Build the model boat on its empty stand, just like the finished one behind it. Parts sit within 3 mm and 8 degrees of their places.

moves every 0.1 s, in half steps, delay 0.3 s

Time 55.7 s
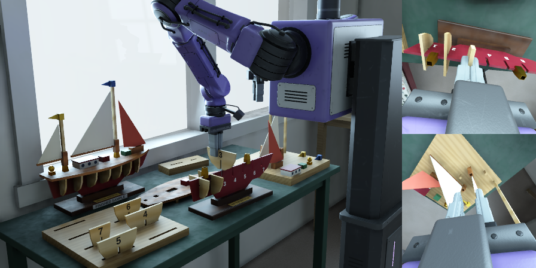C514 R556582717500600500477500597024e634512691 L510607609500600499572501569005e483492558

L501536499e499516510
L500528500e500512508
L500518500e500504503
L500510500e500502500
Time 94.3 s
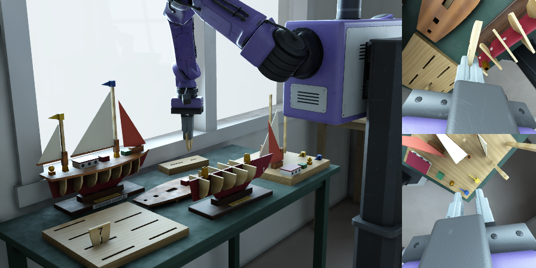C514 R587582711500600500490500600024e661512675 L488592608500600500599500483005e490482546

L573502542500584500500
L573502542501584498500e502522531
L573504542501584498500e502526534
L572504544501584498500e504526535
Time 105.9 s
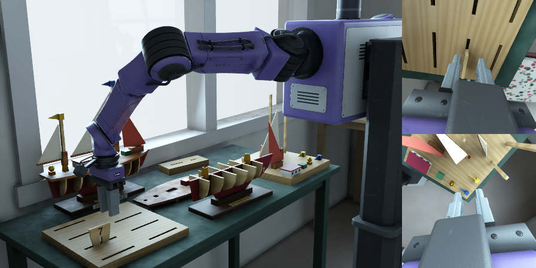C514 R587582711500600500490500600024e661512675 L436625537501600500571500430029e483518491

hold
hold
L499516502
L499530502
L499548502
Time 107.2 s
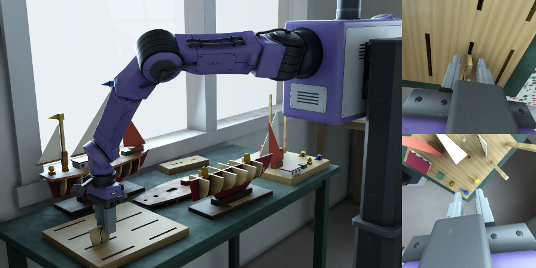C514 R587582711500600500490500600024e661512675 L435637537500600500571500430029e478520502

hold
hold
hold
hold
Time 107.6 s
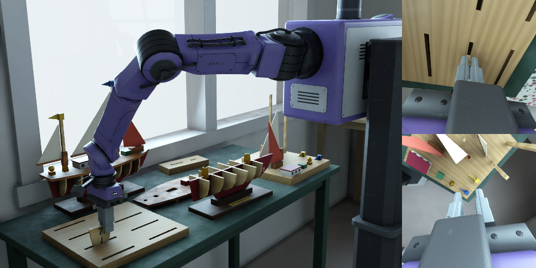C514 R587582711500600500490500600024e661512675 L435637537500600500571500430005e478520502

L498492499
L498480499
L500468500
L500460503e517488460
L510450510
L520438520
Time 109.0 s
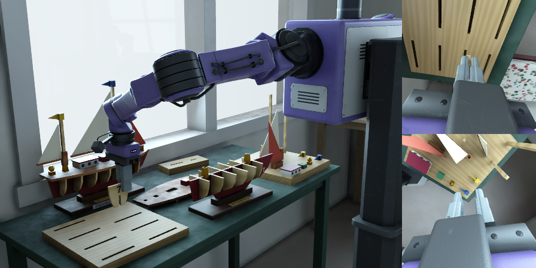C514 R587582711500600500490500600024e661512675 L447612547500600501571500430005e489528481

L601466592501462498500e461372583
L602474594501452498500
L604482595501444498500
L604486598501442498500
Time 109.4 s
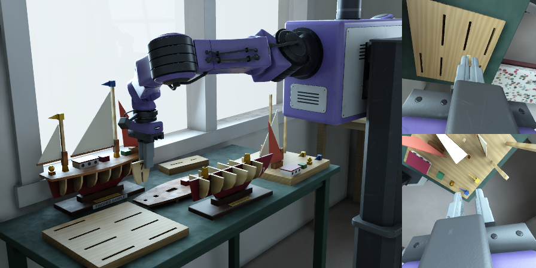C514 R587582711500600500490500600024e661512675 L460600561499600500575501433005e486520485

L606490599502440497500
L606492599502442497500e501434633
L606496599502440497500e510446634
L606498599501442498500e520454637
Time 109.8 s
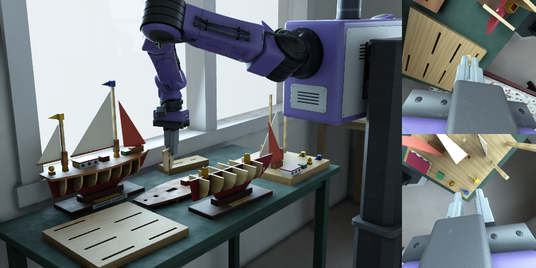C514 R587582711500600500490500600024e661512675 L479595578499600499593501462005e481500504

L606502599501440498500e532458638
L608502600501440498500e543464637
L608504600502440497500
L608504600502442497500
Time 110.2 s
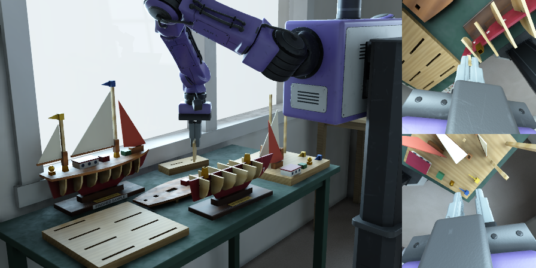C514 R587582711500600500490500600024e661512675 L494594593499600500600501491005e482490527

L606506599502442497500
L606508599501440498500e578492613
L606510599501440498500e581502605
L608512600501442498500e583510599
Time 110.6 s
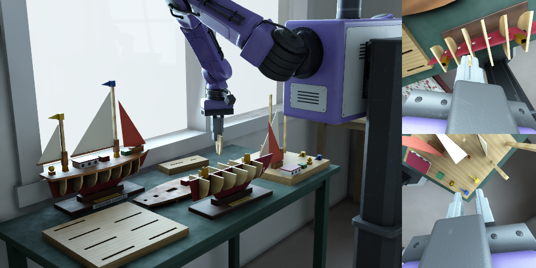C514 R587582712500600500490500600024e661512675 L513594611499600499596501529005e490485550

L608512600501452498500e585516591
L604518598501462498500e579528584
L592528584502476497500e560542570
L575538566e545548556
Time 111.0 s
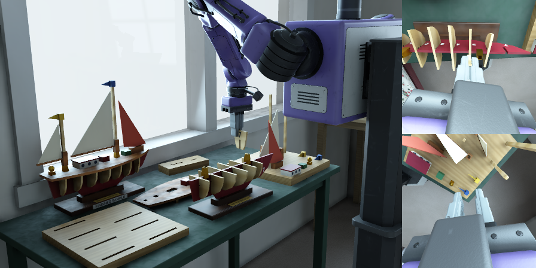C514 R587582712500600500490500600024e661512675 L530595627499600499580501559005e503484569

L549550541e529546542
L524556521e518540529
L510544507e508524516
Le502512507
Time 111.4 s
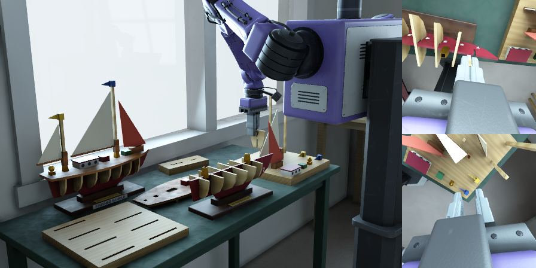C514 R587582712500600500490500600024e661512675 L544599641500600499571501570005e515491582

hold
hold
hold
hold
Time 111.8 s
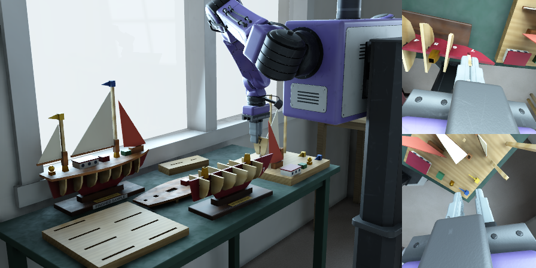C514 R587582712500600500490500600024e661512675 L546605642500600500571500570005e517496586

L502506501
L504508501
L504514501
L504520501
L502530501
L500540500
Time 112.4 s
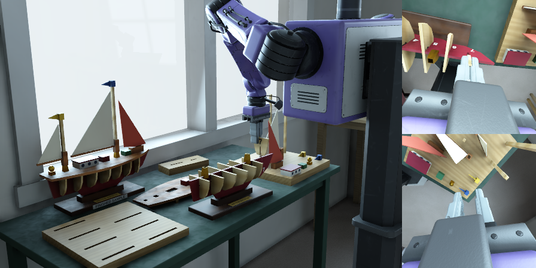C514 R587582711500600500490500600024e661512675 L546606643500600500571500570005e517497586

L500542500
L498540499
L500532500
L500524500
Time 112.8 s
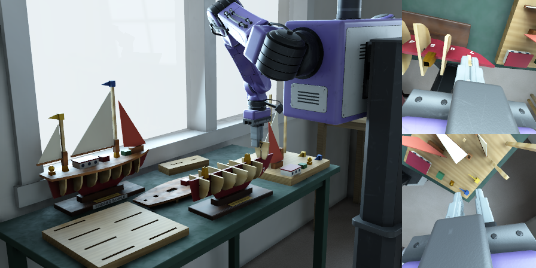C514 R587582711500600500490500600024e661512675 L547610643500600500571500570005e518499588

hold
hold
hold
L498522499499502502500e499510502
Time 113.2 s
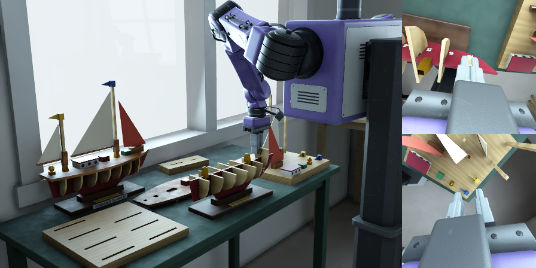C514 R587582711500600500490500600024e661512675 L547615643500600500572500570005e519503589

L500540500e504524508
L503548500e503532510
L504540501e498528506
L502526501e494516501
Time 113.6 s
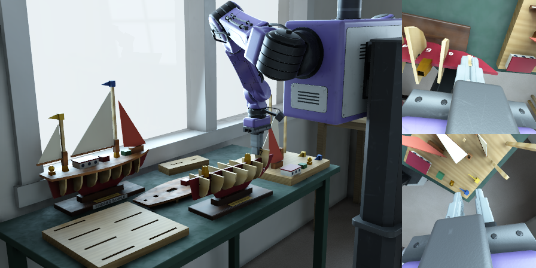C514 R587582711500600500490500600024e661512675 L547616643500600500572500570005e519504590

Le496506499
L500506500500500500500
hold
hold
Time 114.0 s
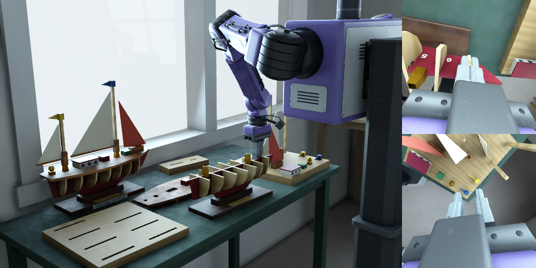C514 R587582712500600500490500600024e661512675 L547623643500600500572501569005e519509591

L502502501500500500511
hold
hold
hold
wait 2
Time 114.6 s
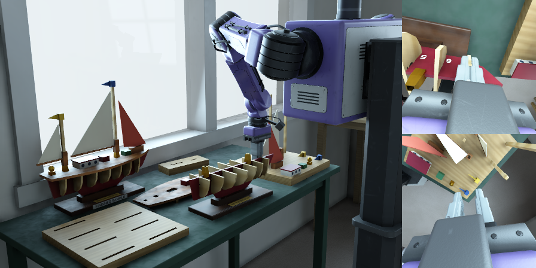C514 R587582711500600500490500600024e661512675 L547624643499600499572501569005e520510591

hold
hold
hold
hold
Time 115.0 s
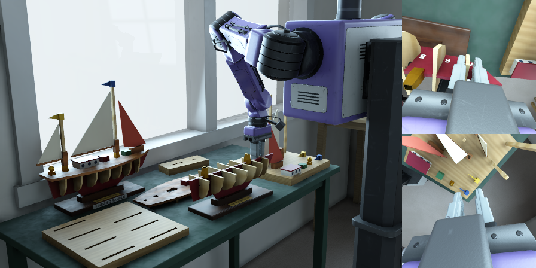C514 R587582711500600500490500600024e661512675 L547624643500600499572501569016e520510591

L498492499
L500480500
L500466500
L500460500500500500539
L494454501e486466485
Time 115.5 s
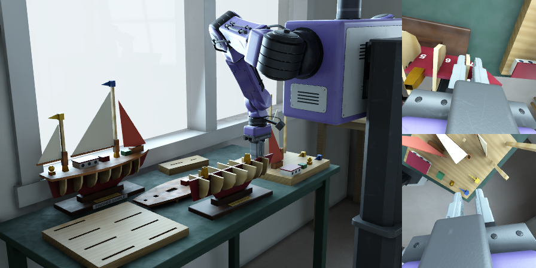C514 R587582711500600500490500600024e661512675 L547623643500600499572501569016e520510591

L482454504e479468482
L453456513e467478478
L423462523e456488475
L396470530e449500472
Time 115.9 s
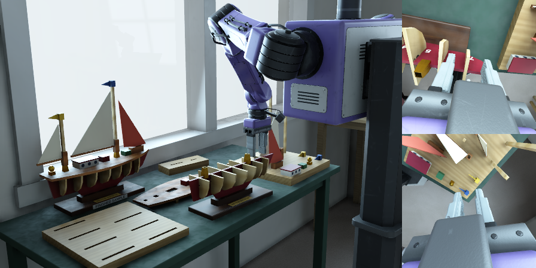C514 R587582711500600500490500600024e661512675 L547616643500600500572501569055e519505590

L380478530e448510473
L374496526500496500500e449522475
L371514516500494500500e452528474
L375536504500492500500e454542478
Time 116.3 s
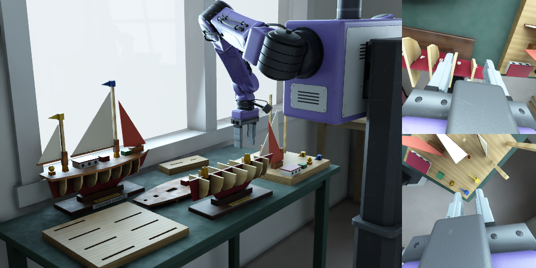C514 R587582711500600500490500600024e661512675 L537609646500600500572501569055e512503586

L378552494500492500500e457548478
L386566485502490501500e460552477
L392574482502490501500
L397578478
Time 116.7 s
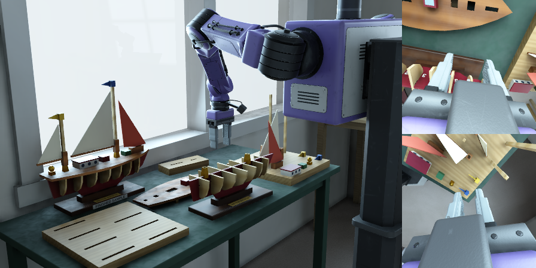C514 R587582711500600500490500600024e661512675 L513611649500600499570500571055e504508582

L400578478
L417568481
L439554485
L466534492
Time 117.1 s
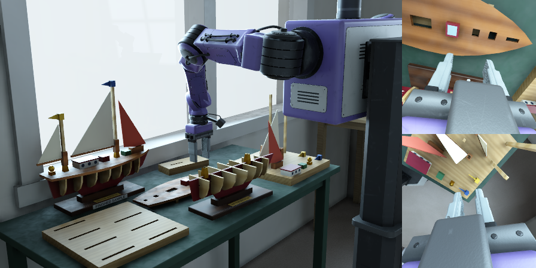C514 R587582711500600500490500600024e661512675 L494623646500600500566500575055e498519579

hold
hold
hold
L499514502
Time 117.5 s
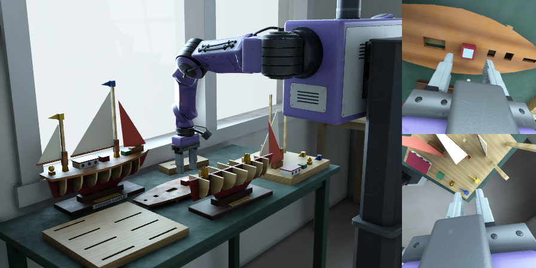C514 R587582711500600500490500600024e661512675 L485631644500600500566500575055e496528577

L496528502
L497546500
L497556500
L500552500
L500542500
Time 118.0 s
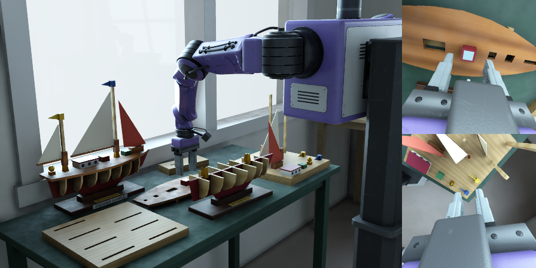C514 R587582711500600500490500600024e661512675 L484633644500600500566500575055e497530578

L500526500
hold
hold
L499502502500500500460
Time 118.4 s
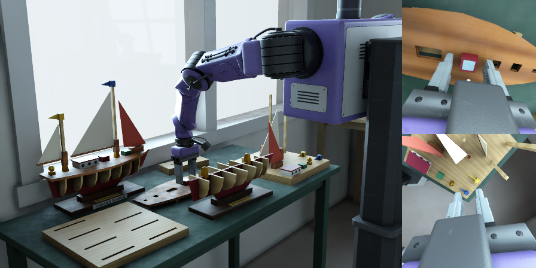C514 R587582712500600500490500600024e661512675 L484641644500600500566500575055e500537579

L499502502500500500460
L499502502500500500460
L500502500500500500473
hold
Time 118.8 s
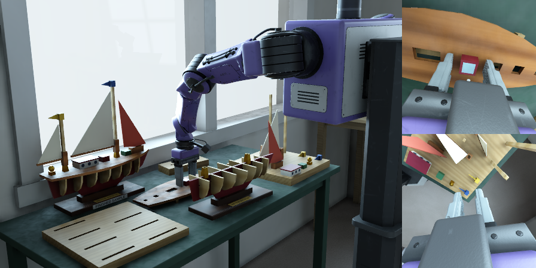C514 R587582711500600500490500600024e661512675 L484643644500600500566500575051e501539579

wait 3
L500492500
L500478500
L499456502e477452488
L500436500
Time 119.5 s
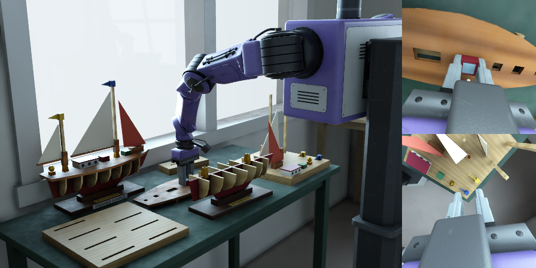C514 R587582711500600500490500600024e661512675 L484643644500600500566500575027e501539579

L507412498500502500500
L516394495500506500500
L537386490500508500500
L555390483498508499500e486388475
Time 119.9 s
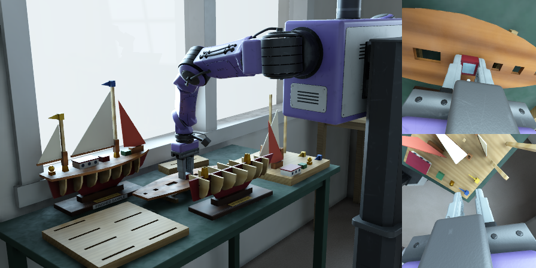C514 R587582712500600500490500600024e661512675 L484637644500600500566500575027e498533578

L572398477498508499500e492396474
L586410469498508499500
L596428462
L601448455498506499500
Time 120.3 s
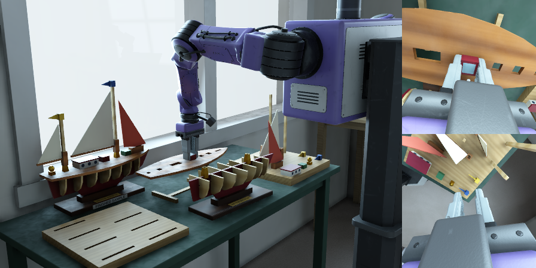C514 R587582712500600500490500600024e661512675 L490617642500600501569500572027e494516575

L589470457e518438489
L572484464e513460492
L542494477
hold
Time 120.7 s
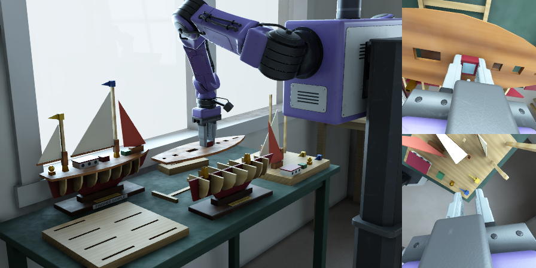C514 R587582711500600500490500600024e661512675 L505605636500600501572500570027e495500571

hold
L501502498
hold
hold
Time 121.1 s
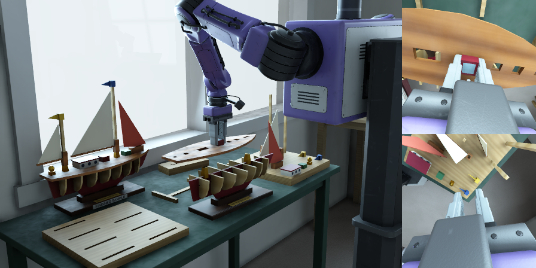C514 R587582711500600500490500600024e661512675 L513603632500600500572500569027e496495570

hold
L511502488
L525502474
L545504453
L557506440
L562506434e520462493
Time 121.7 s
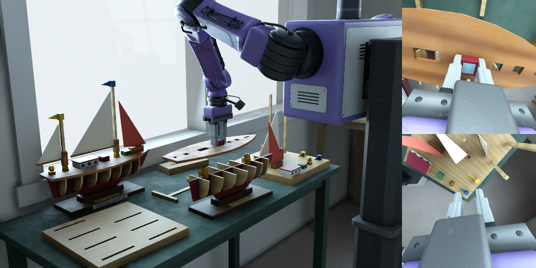C514 R587582712500600500490500600024e661512675 L513604632500600500572500569027e497495570

L557506437e519466494
L543508452e515476496
L528510469e512484501
L514514485e508496503
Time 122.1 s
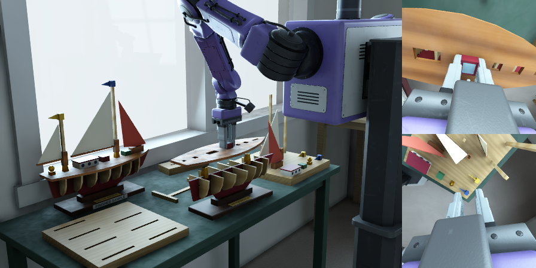C514 R587582711500600500490500600024e661512675 L521604623500600500572500569027e499490569

L506516495e504502505
L501520498e502508507
L500522500e501508508
L498518499e501506506
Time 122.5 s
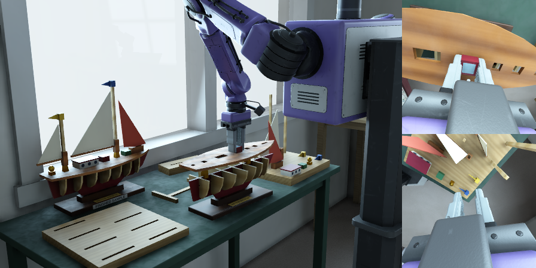C514 R587582711500600500490500600024e661512675 L527606617500600500572500569027e502487570

Le500502503
hold
hold
hold
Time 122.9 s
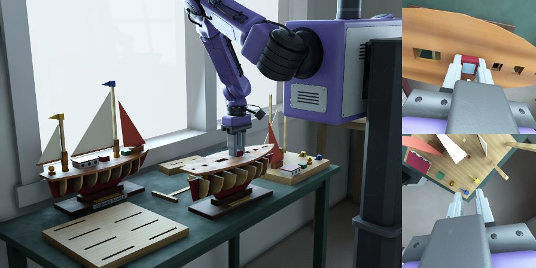C514 R587582712500600500490500600024e661512675 L527609617500600500572500569027e502489572

L501516498
L501528498
L501534498
L500530500
hold
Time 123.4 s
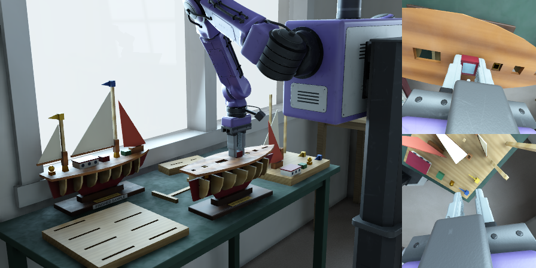C514 R587582711500600500490500600024e661512675 L527609617500600500572500569027e502489572

L500510500
hold
hold
L500502500500500500517
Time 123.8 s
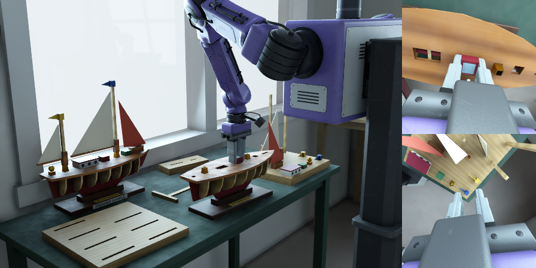C514 R587582712500600500490500600024e661512675 L527615617500600500572500569027e503492575

hold
hold
hold
hold
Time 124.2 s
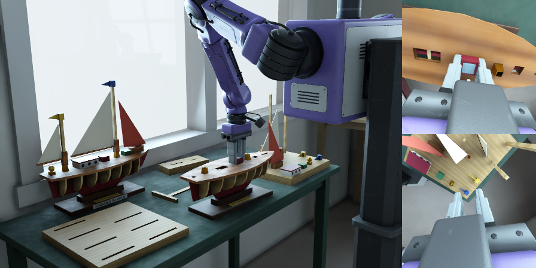C514 R587582711500600500490500600024e661512675 L527615617500600500572500569028e503492575

hold
R493502472500498500540 L501484498
R489502442500492500540 L498468499e491476476
R480502403500480500540 L486458495e483470462
R477506380500468500519 L468460486e473472452
R476518368500460500500 L439462475e461474436
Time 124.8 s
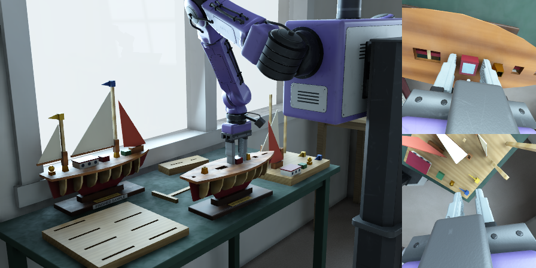C514 R587582711500600500490500600024e661512675 L527614617500600500572500569044e503492575

R479534367500456500500 L413460465e451474419
R486558375498454499500 L395462457e444478404
R490578386498454499500 L387464451e448482396
R496594398498456499500 L386470445e452490394
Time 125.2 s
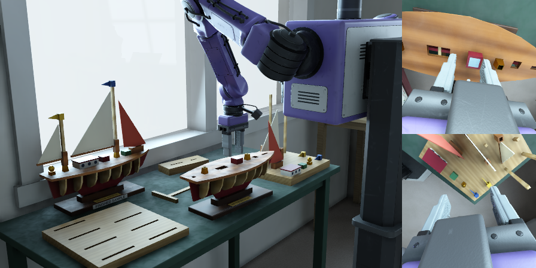C514 R584582696500600500478499598072e663512674 L525608616500600500572500569044e499488568

R499604414499456502500 L387478441e456498395
R501610441499460502500 L388486436e462504397
R501616468499462502500 L387492434e468508399
R501624488499466502500 L387496431e474512401
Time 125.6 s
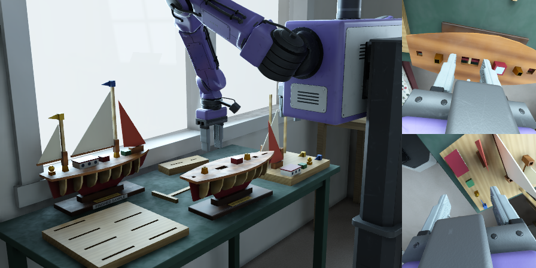C514 R582594673501600501451500587072e661515675 L505600607500600500572500569044e490485552

R500628497499468502500 L388498429e479516404
R500614500500478500500 L389500428e484520408
R500590500 L389502428e487524413
R500554500502496501500 L391504426e490528420
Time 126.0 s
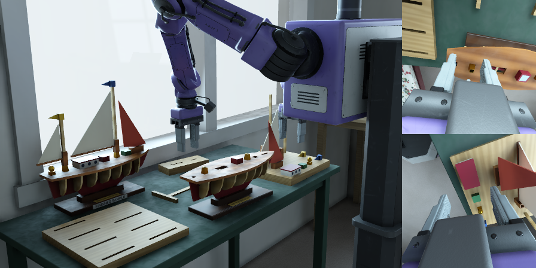C514 R582613665500600500432500574072e656521677 L486598596500600500572499569044e484487535

R500528500 L391506426e493530425
L391506426e496530435
L392506427e499532442
L392506427
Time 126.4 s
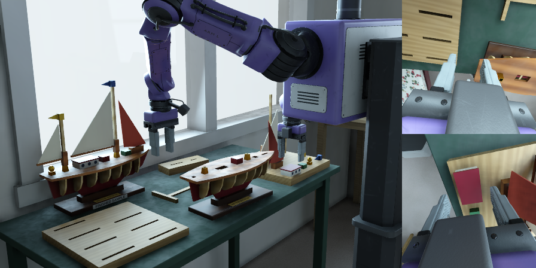C514 R582629665500600500425501566072e650528678 L467598584501600500572499569044e481492520

L395506430
L411506441
L432506454
L460504473
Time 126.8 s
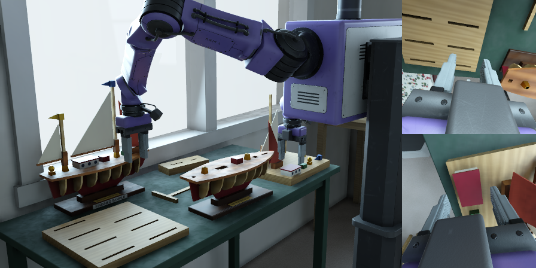C514 R582630665500600500425500566072e650529678 L449598572501600500572499569044e480498509

hold
hold
hold
R500514500
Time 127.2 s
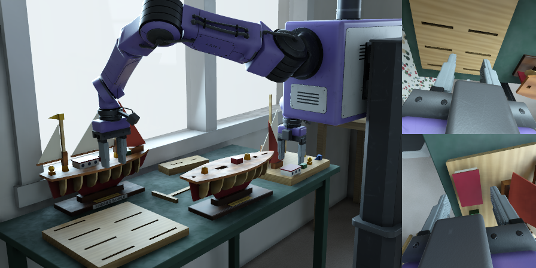C514 R582630665500600500425500566072e650529678 L437599564501600500572500569044e480502506

R500528500
R502546501
R500556503
R502554501500502500500
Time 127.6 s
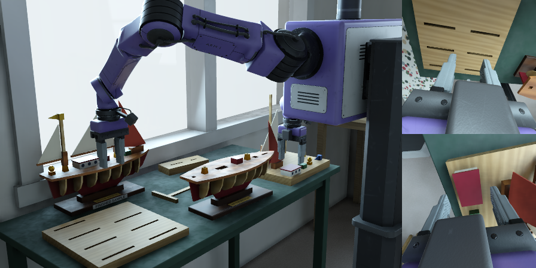C514 R582630665500600500425500566072e650529678 L436599563500600500572500569044e480502506

R500544500
hold
R500512500
hold
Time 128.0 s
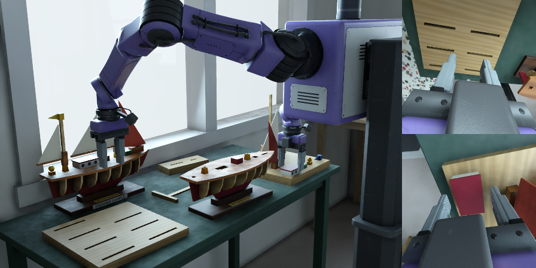C514 R582638665500600500425500567072e646532678 L436599563500600500572500569044e480502506

R500504500500500500460
R500502500500500500460
R500502500500500500460
R500502500500500500490
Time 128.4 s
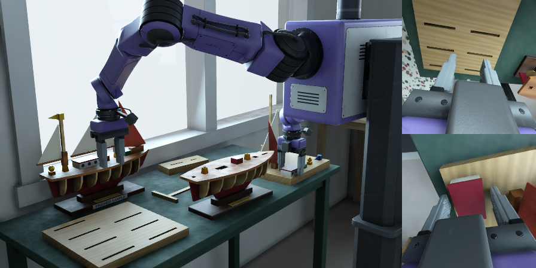C514 R582641665500600500426500567072e645533678 L436599563500600500572500569044e480501506

R500502500500500500490
R500502500500500500490
hold
hold
